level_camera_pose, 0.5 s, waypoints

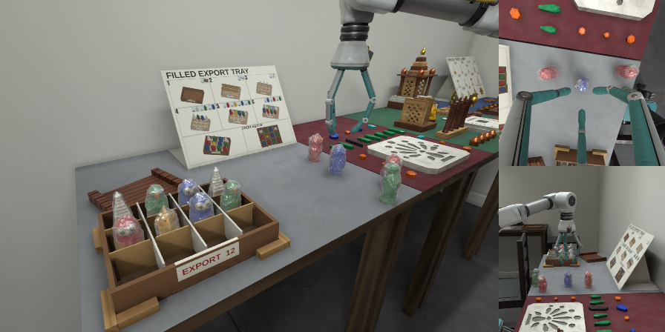R 233 187 645, -1 100 -1, 19 0 -98, 52, tips 0 -32 199, 28 16 199, -28 16 200. Base. Camera 320, 0 41 91, 100 1 0
R558547411499600499519500402052t500500500i500500500m500500500 B500500500

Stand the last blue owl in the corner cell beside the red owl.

R560563413500600500525500403052i501501500
